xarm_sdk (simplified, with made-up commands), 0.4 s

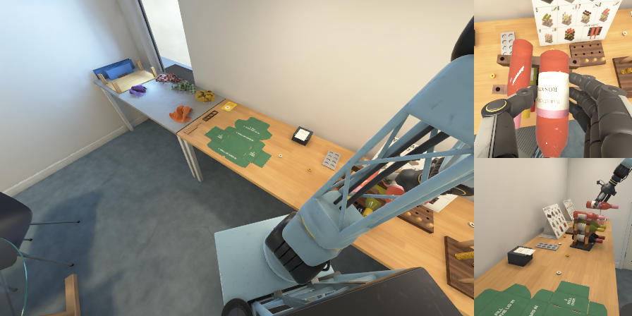R 167 -556 323, 25 -44 -86, -87 -50 0, 51, tips 0 -37 175, 30 36 178, 0 37 178, -30 32 178. Base. Camera 13 184 923, 61 -14 -78, -23 -97 0
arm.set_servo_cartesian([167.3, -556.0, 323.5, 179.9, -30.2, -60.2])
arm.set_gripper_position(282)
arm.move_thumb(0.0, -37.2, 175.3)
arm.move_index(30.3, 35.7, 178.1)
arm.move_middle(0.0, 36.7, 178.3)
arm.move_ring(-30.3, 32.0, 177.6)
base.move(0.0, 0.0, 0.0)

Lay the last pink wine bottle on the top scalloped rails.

arm.set_servo_cartesian([166.0, -554.5, 319.7, 179.9, -30.1, -60.2])
arm.set_gripper_position(201)
arm.move_thumb(0.0, -7.4, 165.5)
arm.move_index(30.3, 17.9, 173.3)
arm.move_middle(0.0, 16.7, 173.3)
arm.move_ring(-30.3, 19.3, 174.3)
base.move(0.1, 0.0, 0.0)
